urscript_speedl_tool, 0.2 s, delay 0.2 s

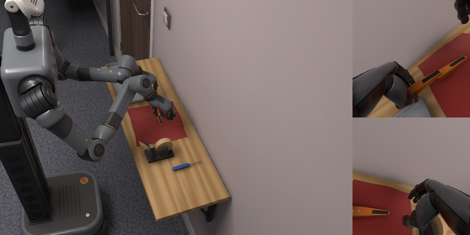R 34 1283 1166, 0 100 1, 99 1 -15, 44, tips 17 17 123, 26 77 125, 6 77 124, -13 41 67. L -42 1329 1363, 0 100 1, -94 1 -33, 18, tips 17 -28 123, 25 -63 125, 6 -63 125, -13 -42 57. Base. Camera 2254, 6 74 67, 100 -7 0

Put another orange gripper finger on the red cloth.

speedl(in_tool([-0.129, 0.095, -0.047, -0.01, -0.02, 0.68]), a=5) # right
rq_move(138) # right
set_thumb([0.000, 0.000, 0.000]) # right
set_index([0.000, 0.000, 0.000]) # right
set_middle([0.000, 0.000, 0.000]) # right
set_ring([0.000, 0.000, 0.000]) # right
speedl(in_tool([0.182, 0.076, 0.038, 0.00, 0.00, 0.00]), a=5) # left
rq_move(247) # left
set_thumb([0.000, 0.000, 0.000]) # left
set_index([0.000, 0.000, 0.000]) # left
set_middle([0.000, 0.000, 0.000]) # left
set_ring([0.000, 0.000, 0.000]) # left
set_base([0.000, 0.000, 0.00])
